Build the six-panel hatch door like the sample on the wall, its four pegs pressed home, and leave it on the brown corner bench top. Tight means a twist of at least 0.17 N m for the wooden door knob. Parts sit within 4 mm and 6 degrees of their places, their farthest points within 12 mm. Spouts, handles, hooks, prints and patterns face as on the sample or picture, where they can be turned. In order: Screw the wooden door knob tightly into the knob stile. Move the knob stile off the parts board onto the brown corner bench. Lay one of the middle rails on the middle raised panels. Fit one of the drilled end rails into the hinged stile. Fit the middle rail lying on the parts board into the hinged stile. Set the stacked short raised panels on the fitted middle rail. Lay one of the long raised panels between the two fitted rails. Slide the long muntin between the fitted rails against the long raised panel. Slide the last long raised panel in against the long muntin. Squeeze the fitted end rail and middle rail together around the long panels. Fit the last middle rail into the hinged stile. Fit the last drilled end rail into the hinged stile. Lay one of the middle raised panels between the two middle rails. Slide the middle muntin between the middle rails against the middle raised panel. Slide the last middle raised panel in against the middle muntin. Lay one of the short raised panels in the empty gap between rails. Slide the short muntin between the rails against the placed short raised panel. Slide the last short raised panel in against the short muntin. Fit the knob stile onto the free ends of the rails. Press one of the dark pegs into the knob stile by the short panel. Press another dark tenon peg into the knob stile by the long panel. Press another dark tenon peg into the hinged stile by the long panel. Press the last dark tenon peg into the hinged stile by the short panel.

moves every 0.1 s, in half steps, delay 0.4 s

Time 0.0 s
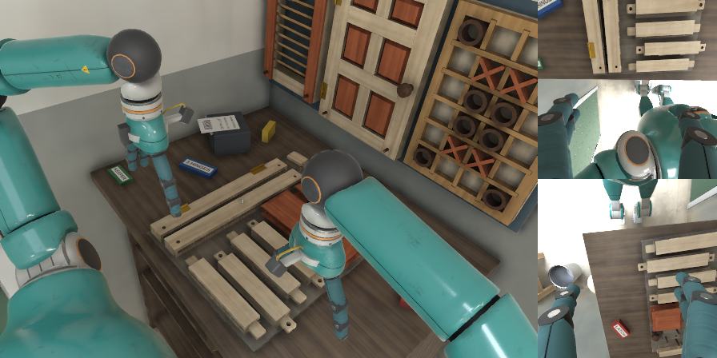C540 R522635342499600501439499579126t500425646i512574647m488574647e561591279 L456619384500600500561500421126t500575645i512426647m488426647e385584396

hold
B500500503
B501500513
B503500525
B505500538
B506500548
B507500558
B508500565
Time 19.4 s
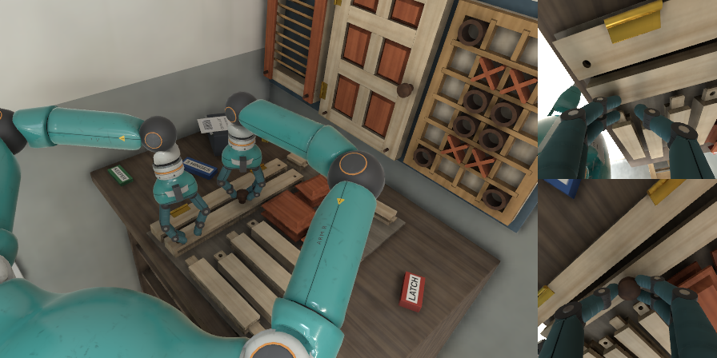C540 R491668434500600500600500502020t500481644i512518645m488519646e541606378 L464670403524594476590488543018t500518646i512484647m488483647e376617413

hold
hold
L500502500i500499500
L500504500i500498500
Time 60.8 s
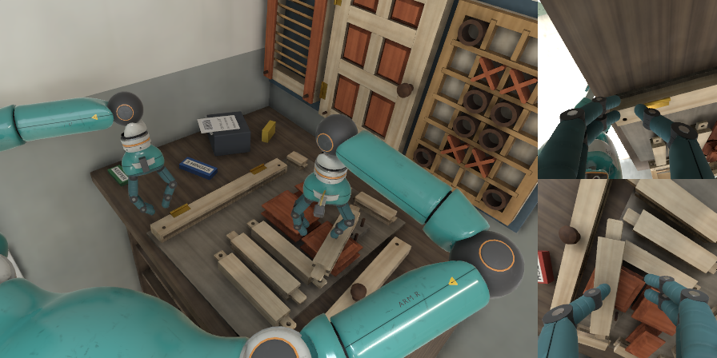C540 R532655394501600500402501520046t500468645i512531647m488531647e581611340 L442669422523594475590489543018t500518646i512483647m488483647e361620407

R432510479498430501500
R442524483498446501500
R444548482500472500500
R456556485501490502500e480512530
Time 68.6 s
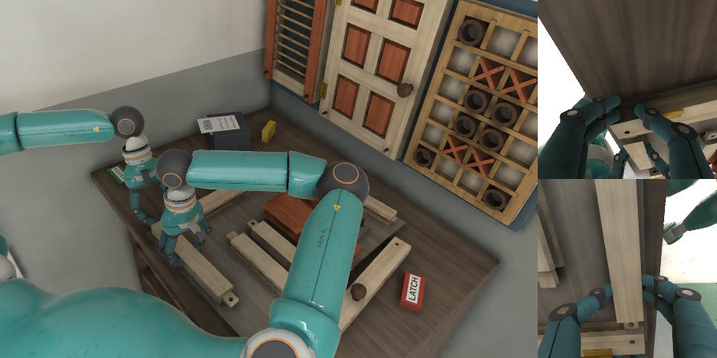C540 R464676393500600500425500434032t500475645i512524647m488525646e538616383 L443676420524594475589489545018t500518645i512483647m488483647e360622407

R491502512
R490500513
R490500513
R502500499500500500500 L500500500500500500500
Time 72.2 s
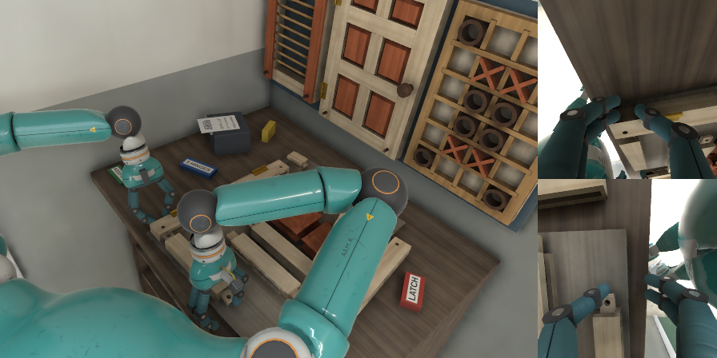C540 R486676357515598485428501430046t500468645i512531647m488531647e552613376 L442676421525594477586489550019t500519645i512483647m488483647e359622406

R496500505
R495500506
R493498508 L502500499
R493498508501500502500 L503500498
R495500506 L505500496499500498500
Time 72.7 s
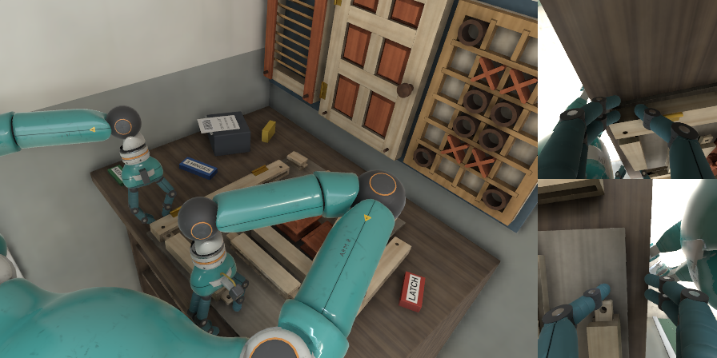C540 R487679357515598485428501430046t500468645i512531647m488531647e551615376 L442676421525594477586489550019t500519645i512483647m488483647e359622406

R493500508502498503500t500500501 L508500494
R492500509502496503500 L508500491496500498500
R490500510 L510500490
R487500512 Lm500504499
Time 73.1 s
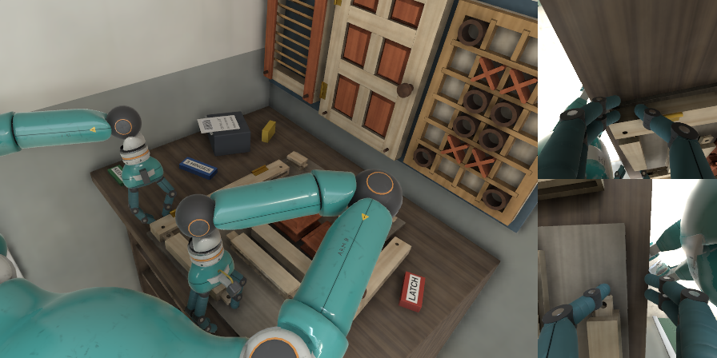C540 R485678358515598485428500430047t500468645i512531647m488531647e550615377 L442676421525594477586490550019t500519645i512483647m488483647e359622407

R486500515 Lm500506499
R485500516 Lm500508499
R485500516t500501499 Lm500509498
R485500516 Lm500510498
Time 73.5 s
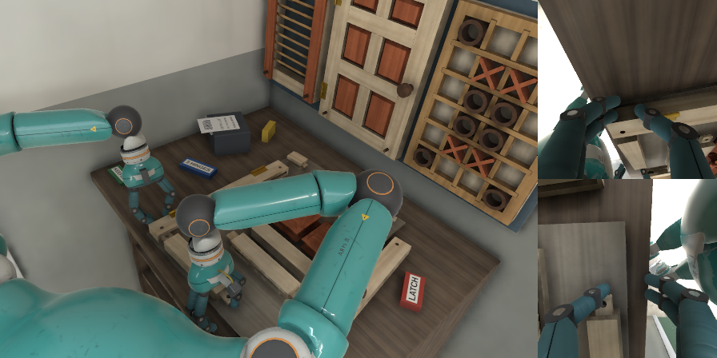C540 R485678359515598485428500430047t500467646i512531647m488531647e550615377 L442676421525594476586490550021t500519645i512483647m488479647e359622407

R486500515t500501499 Lm500510498
R486500515 L508500491m500511498
R485500514t500501500 Lm500511497
R485500514t500501500 Lm500511497
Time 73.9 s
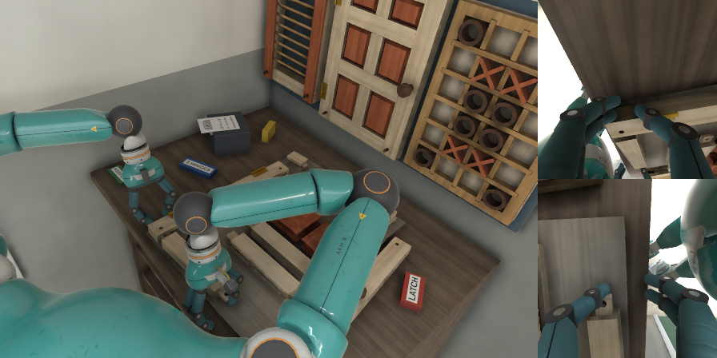C540 R484678360515598485428501431047t500467646i512531647m488531647e549615378 L442676421525594476586490550021t500518645i512483647m488478648e359622407

R486500515 Lm500511497
R488500514t500501500 L510500490498498497500
R488500511501494504500 L512500489
Lm500510497
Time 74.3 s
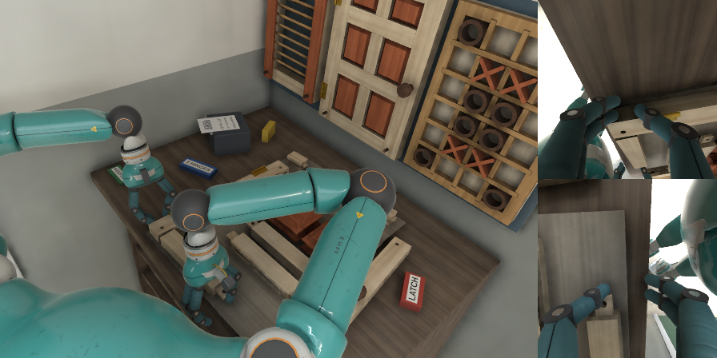C540 R482678362515598485428500431047t500467645i512531647m488531647e548616379 L442676421525594476586490550020t500518645i512483647m488481647e359622407

R488500511504496505500 L513498488
R487500512 Lm500511497
R485498514 L515500486
R485498514501494504500 L515500486495498496500
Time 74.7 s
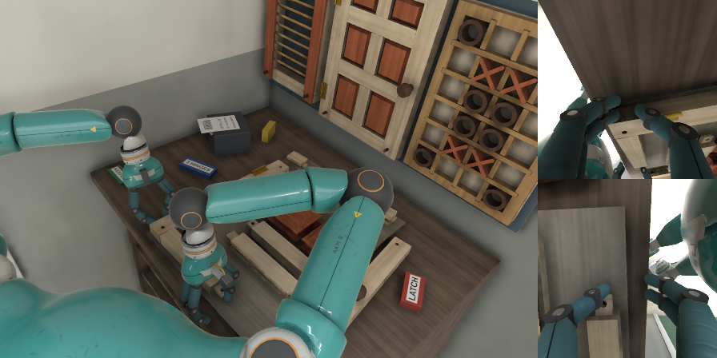C540 R482678362515598485428500430047t500468645i512531647m488531647e547616379 L442676421525594477586490550019t500518645i512483647m488482647e359622407

R486500515
R486500515504492505500e491494502 L517498482
R484500515
Lm500511496
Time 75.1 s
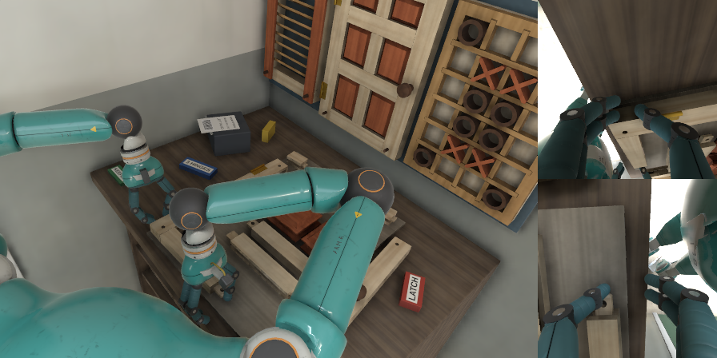C540 R481678363514598486428500431047t500468646i512531647m488531647e547616379 L442676421525594477586490550019t500518645i512483647m488483647e359622407

R483498518 L520500483
R482498519503492508500 L521500482495498494500
L520500480
R500500500500500500500 L500500500500500500500t500500501
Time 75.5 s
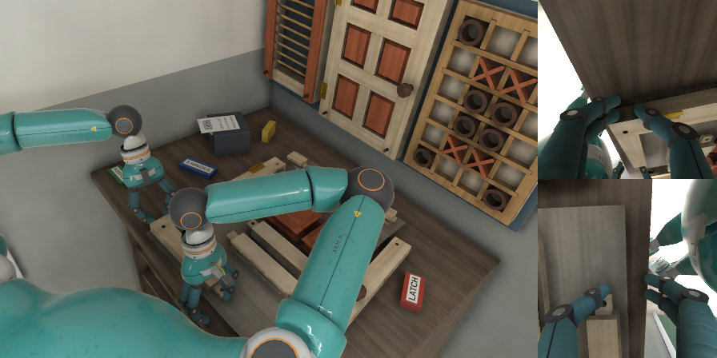C540 R481678363515598486428501430047t500468646i512531647m488531647e547615379 L442676421525594477586490550019t500518645i512483647m488482647e359622407

Lm500513497
hold
Lm500503500
Lm500500501
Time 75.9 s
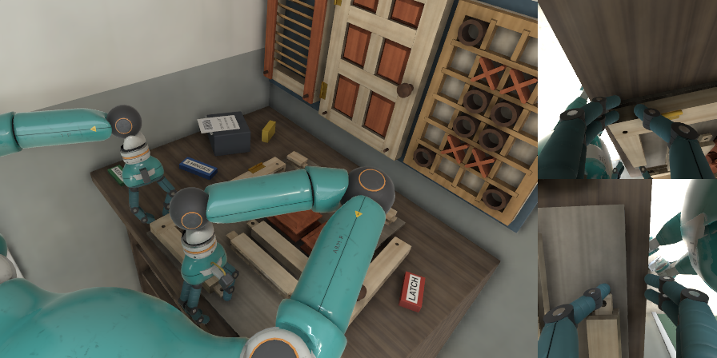C540 R481678363514598486428500431047t500468646i512531647m488531647e548615379 L442676421525594476586489550018t500518645i512483647m488482646e359622407

Lm500498501
Lt500500499m500497501
R500500500 Lm500496501
R503498498 Lm500495502
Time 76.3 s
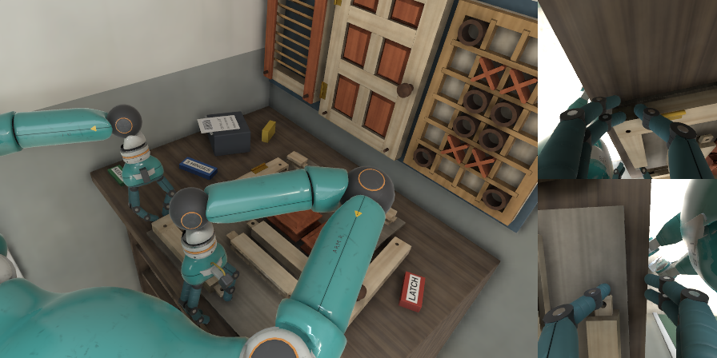C540 R482678362514598485428500431046t500468645i512531647m488531647e547615379 L442676421525594477586490550014t500518646i512483647m488491644e359622407

R502486499 Lm500494502
R498468504 Lm500493502
R484460525501500502500 Lm500494501
R467460550504500505500t500499500 Lm500497500
R458472567508500507500 Lm500499500
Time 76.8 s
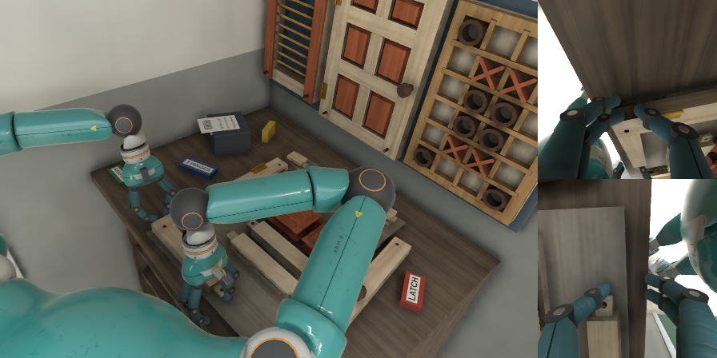C540 R482678362514598486428500430046t500468645i512531647m488531647e548615378 L442675421525594477586490550015t500518645i512483647m488489645e359622407

R454486575510500510500 Lm500501500
R452494579511500512500e470500513
R450498580510500510500
R452500576512502509500
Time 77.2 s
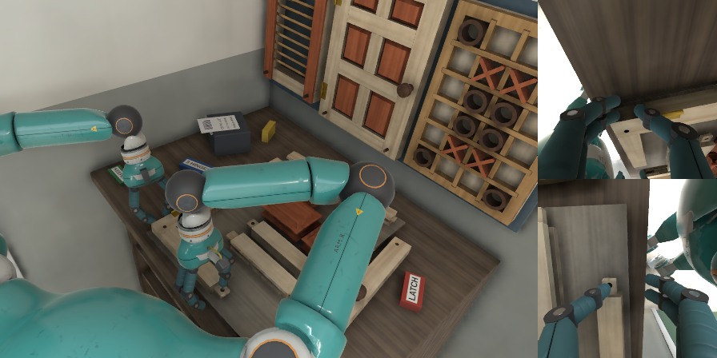C540 R478670368512598487428500430046t500468645i512531647m488531647e546612378 L443676421525594477586490550018t500518645i512483647m488482647e359622407

R456502571510502507500
R466500555508500507500
R476500538506500505500
R487500520
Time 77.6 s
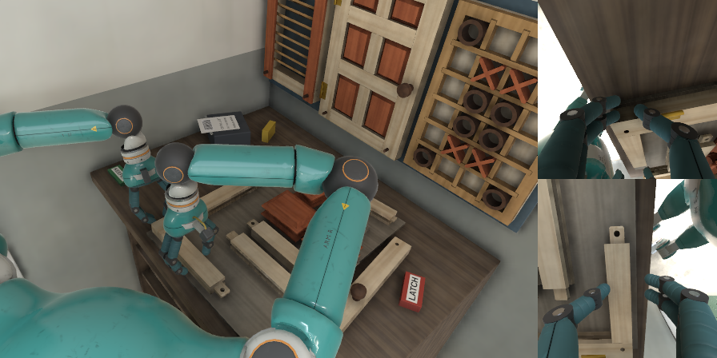C540 R467668385505600494428499430047t500468645i512531647m488531647e539612382 L443676421525594477586490550018t500518645i512483647m488483647e359622407

hold
R500500500
hold
hold
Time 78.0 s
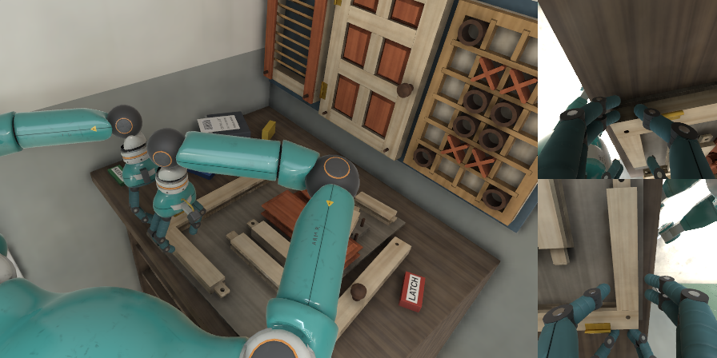C540 R459668398500600499428500431047t500468645i512531647m488531647e533614384 L442676421525594477586490550018t500518645i512483647m488483647e359622407

R502516496
R504530495
R505534496
R502530499e506508501
R499518498
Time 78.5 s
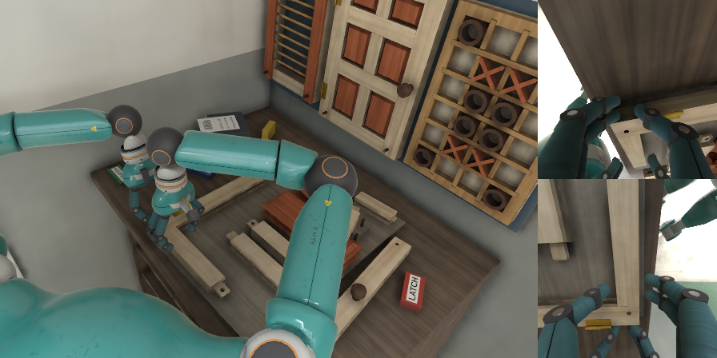C540 R459669399500600500427500431047t500468645i512531647m488531647e532614384 L442676421525594477586490550018t500518645i512483647m488483647e359622407

hold
hold
hold
Rt500505500i500494500m500495500
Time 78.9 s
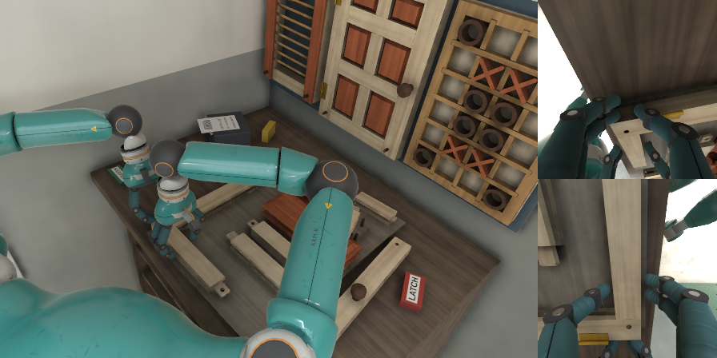C540 R460675398500600500427500431047t500468645i512531647m488531647e533617385 L442676421525594477586490550018t500518645i512483647m488483647e359622407

hold
Rt500505500m500495500
Rt500501500i500494500m500495500
Rt500499500i500494500m500495500
Ri500499500m500495500
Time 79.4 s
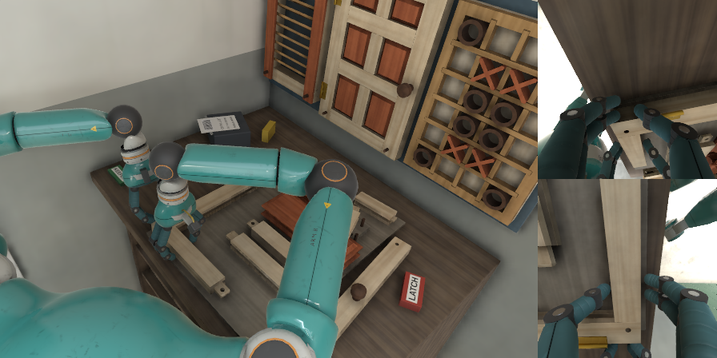C540 R459676398500600500427500431043t500469645i512529647m488530647e533617385 L442676421525594477586490550018t500518645i512483647m488483647e359622407

Rt500507498i500495498m500496499
Rt500521493i500487495m500488496
Rt500533487i500477491m500480492
R500500500t500534485i500474490m500476491
R500500500m500476491 L501490502
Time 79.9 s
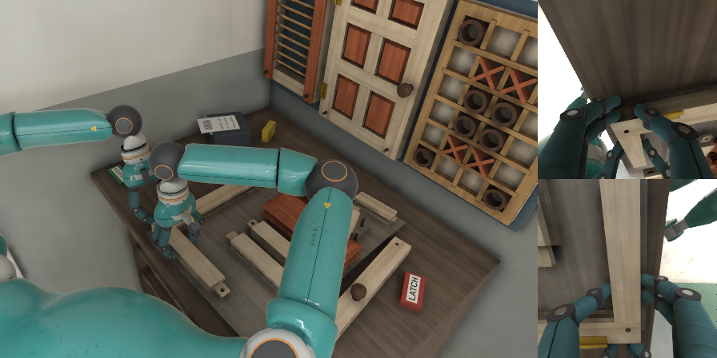C540 R459676398500600500427500431037t500470646i512524647m488524647e533617385 L442676421525594477586490550018t500518645i512483647m488483647e359622407

R500502500t500533485m500475490 L505470504
R498502494 L522458516
R491502482500498500500 L544458535500502500500
R485502474500496500500 L560472547
R483502470500494500500 L567488552500502500500
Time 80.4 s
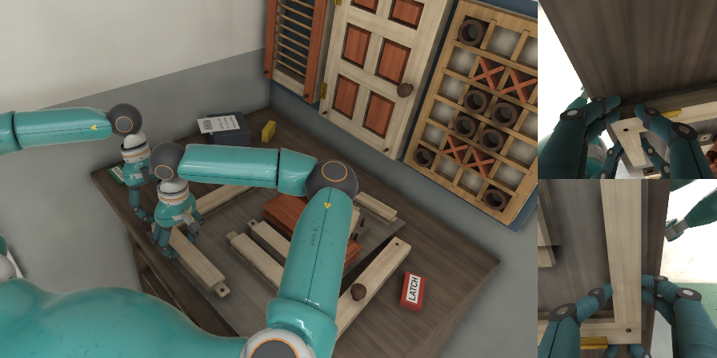C540 R459676398500600500427500431032t500474645i512523646m488523646e533617385 L443674421525594477586490550018t500518645i512483647m488483647e359622407

R483502470 L558504544500502500500
R484502472500496500500 L539514528
R488502481500496500500 L519514516
R494502489
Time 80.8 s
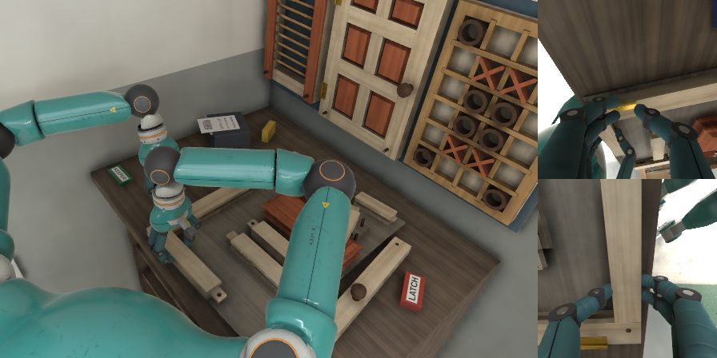C540 R457676394500600500429500430032t500474645i512523646m488523646e532617385 L453666429525594476587490549018t500518645i512483647m488483647e369620411

hold
L500500500
hold
hold
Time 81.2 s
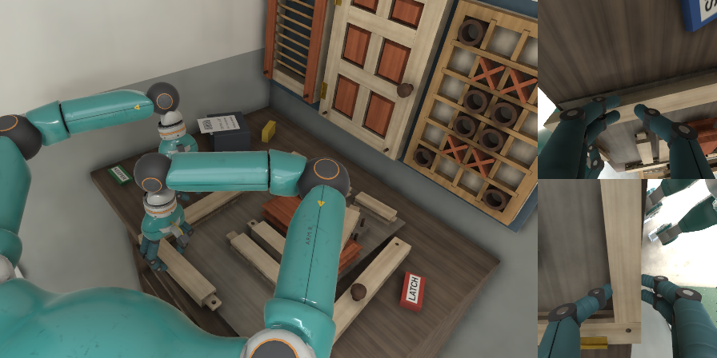C540 R455676389500600500431500428032t500474645i512523646m488523646e530616386 L460669435525594476587490548018t500518645i512483647m488483647e381622415

Rt500525490i500480493m500481493
Rt500509497i500493498m500493498
Rt500499500i500501500m500501500
Rt500498500i500502500m500502500
Rt500497500i500503500m500503500
Rt500497500i500504500m500504500
Rt500496500i500506500m500506500
hold
Rt500499500i500503500
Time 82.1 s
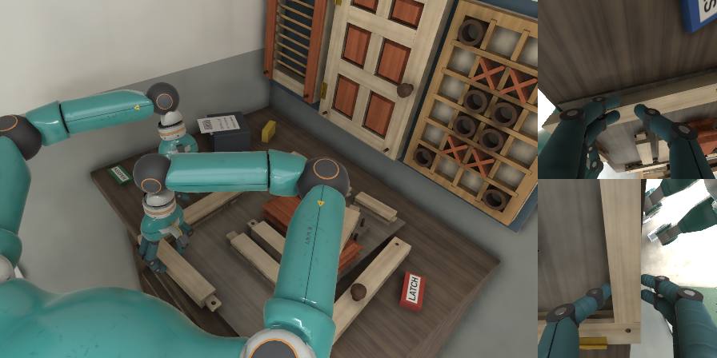C540 R455676389500600500431500428037t500471645i512525647m488525646e529616386 L460669435525594476587490548018t500518645i512483647m488483647e381622415

hold
R501496502t500500501
R503480500 L501500502498498501500
R511464502 L501498502498496501500
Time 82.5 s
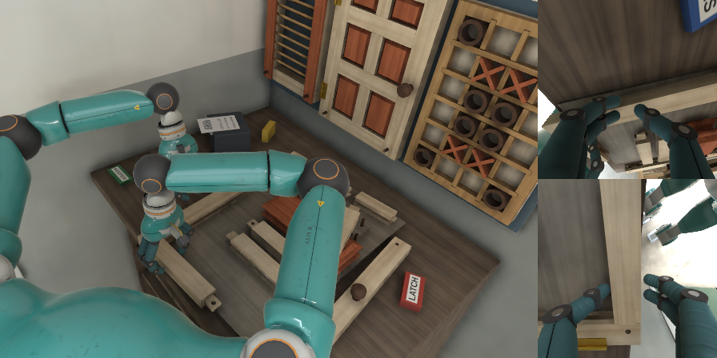C540 R455676389500600500431500428046t500467645i512531647m488530646e529617386 L460669435525594476587490548018t500518645i512483647m488483647e381622415

R540466507 L500498500498496501500
R571476512500502500500 L500500500
R590488513e585496466
R597494512500502500500
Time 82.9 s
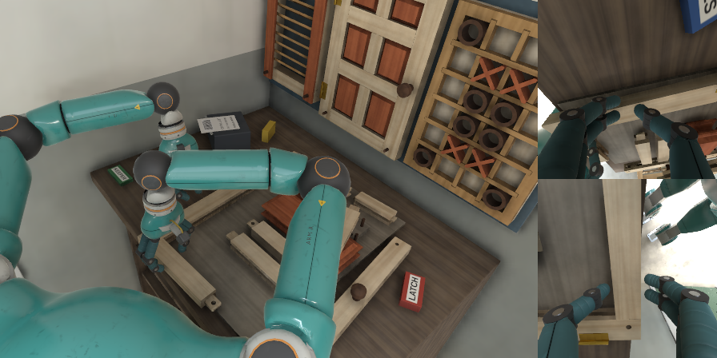C540 R455673389500600500431500428047t500467646i512531647m488531646e530616385 L460669435525594475586490549018t500518645i512483647m488483647e381622415

R597498512
R594500512499502498500
R588500514499504498500
R581500512
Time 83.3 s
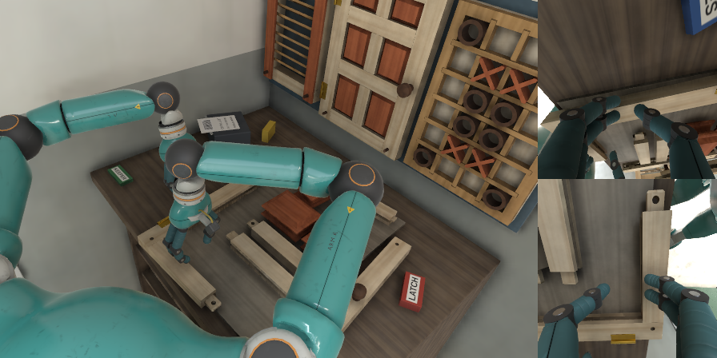C540 R471669391499600501430500429047t500467646i512531647m488531646e543614380 L460668435525594475586491551018t500518645i512483647m488483647e381622415

R562500509e544502462
R539500506500500500500e524496475
R518500504
hold
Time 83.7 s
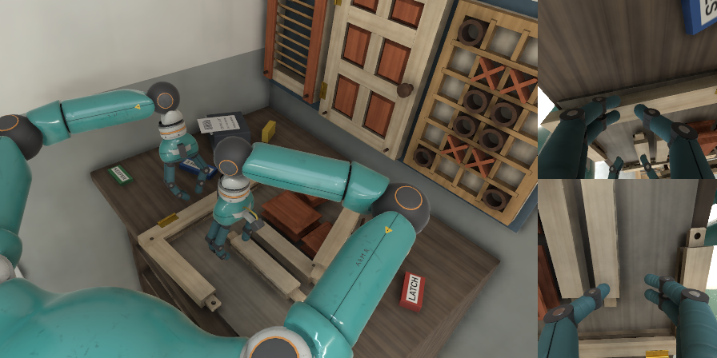C540 R492669394500600500428500430047t500467646i512531647m488531646e560616370 L460668435525594475586491551018t500518645i512483647m488483647e381622415

hold
hold
hold
R498514501500502500500 L501516502
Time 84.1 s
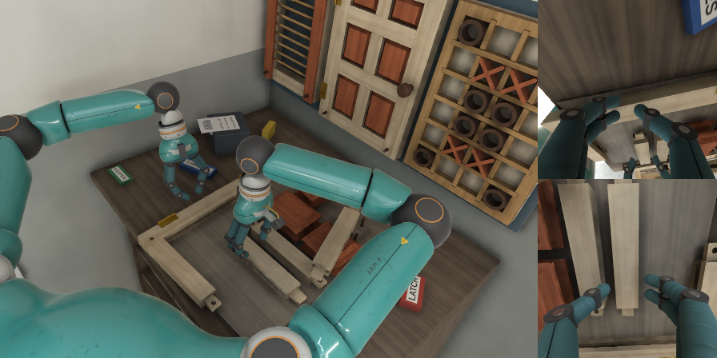C540 R499669396500600500428500430047t500467646i512531647m488531646e567616364 L460668435525594475586491551018t500518645i512483647m488483647e381622415

R498526501500504500500 L500532503500498500500
R498530501 L500534503500496500500
R500526500 L500526500
R499518498 L503516498
R499510498 L505510496
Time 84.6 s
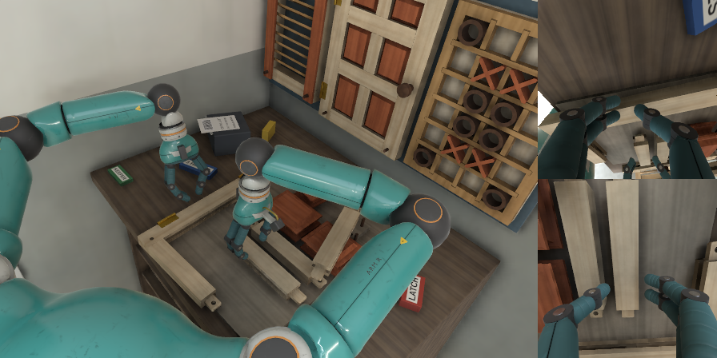C540 R499671396500600500428500431047t500467646i512531647m488531646e567617365 L460671435525594475586491551018t500518645i512483647m488483647e381622415

R499506498 Le503496500
hold
hold
hold
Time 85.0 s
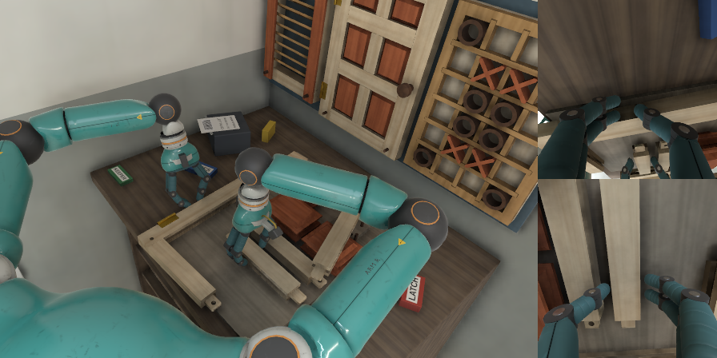C540 R499675396500600500427500432047t500467646i512531647m488531646e567620365 L461676436525594476585491552018t500518645i512483647m488483647e380625415

Rt500505500i500496500m500496500
Rt500506500i500495500m500495500
hold
Rt500506500i500495500m500495500
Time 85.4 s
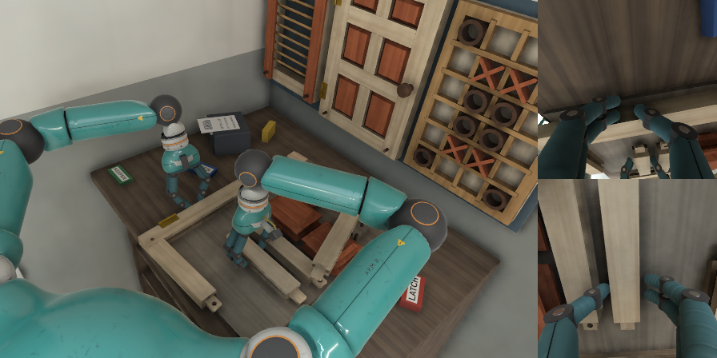C540 R499676395500600500427500432047t500467646i512531647m488531646e567620365 L461676435525594476585491552018t500518645i512483647m488483647e381624415

Rt500506500i500495500m500496500
Rt500501499i500499500m500500501
Rt500513495i500491497m500491497
Rt500525489i500481493m500481493
Rt500534484i500474490m500473490
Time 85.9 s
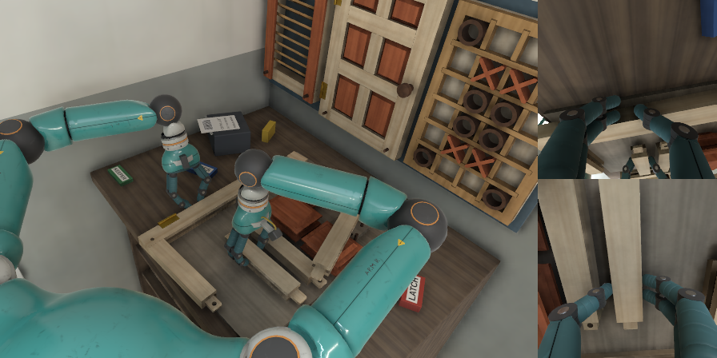C540 R499676396500600500427500432036t500473646i512526647m488527647e567620365 L461676435525594476585491552018t500518645i512483647m488483647e381624415

hold
R498496501
R498484504i500474491
R492472509
R476472525500498500500
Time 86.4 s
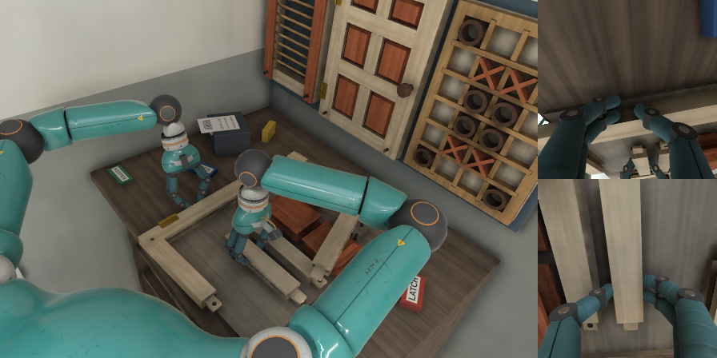C540 R499676396500600500427500432032t500476645i512525646m488525646e567620365 L461676435525594476585491552018t500518645i512483647m488483647e381624415

R461478544500496500500
R455494554500494500500e450494540
R456508551500494500500
R471520534
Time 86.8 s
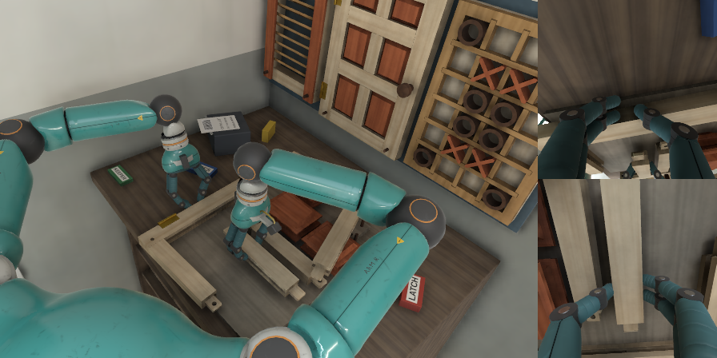C540 R497672397500600500427500431032t500476645i512525646m488525646e566619366 L461676435525594476585491552018t500518645i512483647m488483647e381624415

R486526518
R495518506
R498508501
hold
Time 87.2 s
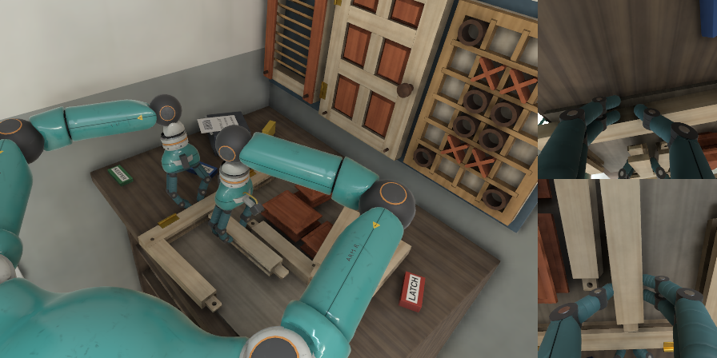C540 R488672408500600500430500429032t500476645i512525646m488525646e556618374 L461676435525594476585491552018t500518645i512483647m488483647e381624415

hold
hold
hold
hold
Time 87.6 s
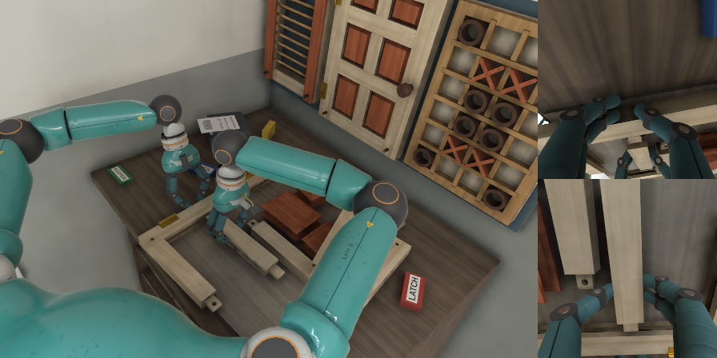C540 R487675409500600500430500429032t500476645i512525646m488525646e554621376 L461676435525594476585491552018t500518645i512483647m488483647e381624415

R503504498500502500500
R505506496500504500500
R503504498
hold
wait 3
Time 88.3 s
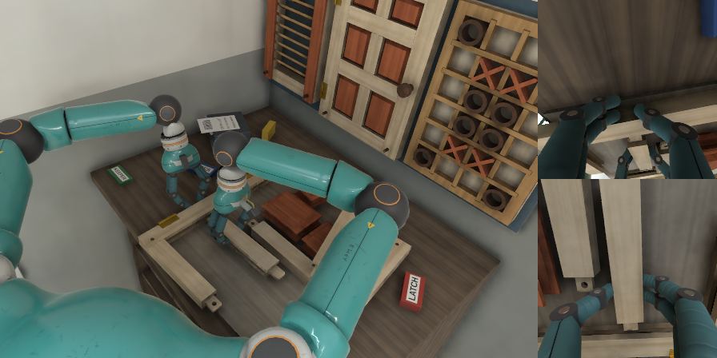C540 R487676409500600500429500430032t500476645i512525646m488525646e555621376 L461676435525594476585491552018t500518645i512483647m488483647e381624415

R500502500
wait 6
R498502501
R494502505
R492502506500502500500
R495502506 L500500500
R496502505
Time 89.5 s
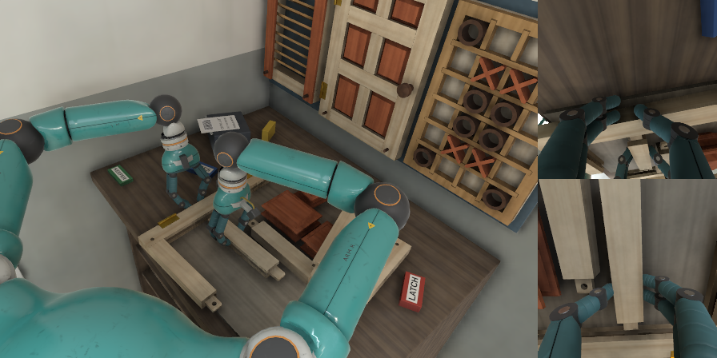C540 R487676409500600500429500430032t500476645i512525646m488525646e555621376 L461676435525594476585491552018t500518645i512483647m488483647e381624415

R496502505t500531486i500474490
R496502505
R495502506
R495502506
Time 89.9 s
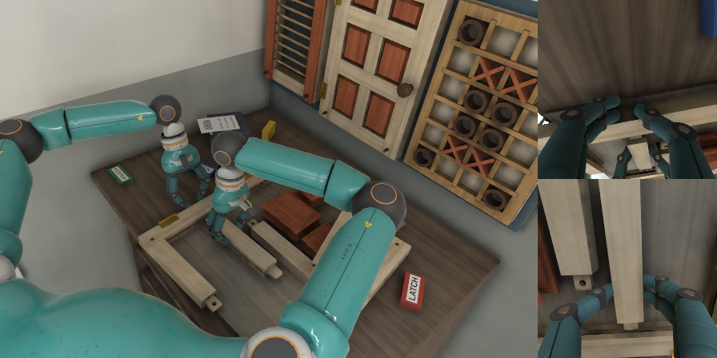C540 R486676410499600500428500430032t500476645i512525646m488525646e554621377 L461676435525594476585491552018t500518645i512483647m488483647e381624415

R495502506
R495502506
R493502508
R492502509
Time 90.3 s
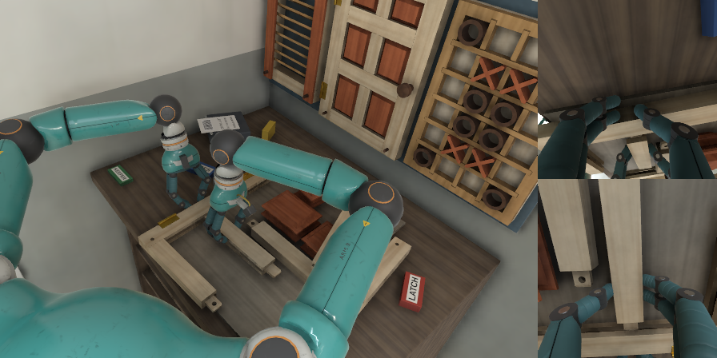C540 R485676411500600500428500430032t500476645i512525646m488525646e553622377 L461676435525594476585491552018t500518645i512483647m488483647e381624415

R490502510
R488502511 Lt500501501m500502500
R488500511
R502500499 L502500499500500500500
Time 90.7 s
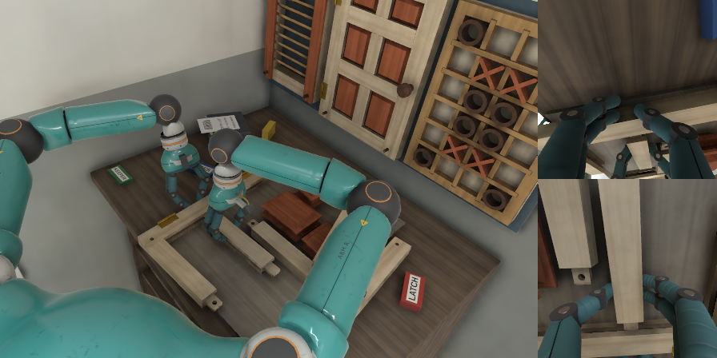C540 R485676412500600499428499430032t500476645i512525646m488525646e552622378 L461676436525594476585491552018t500518645i512483647m488482647e381624415

Lt500502501m500503499
R502502499500500500500
Lt500501500m500501499
hold
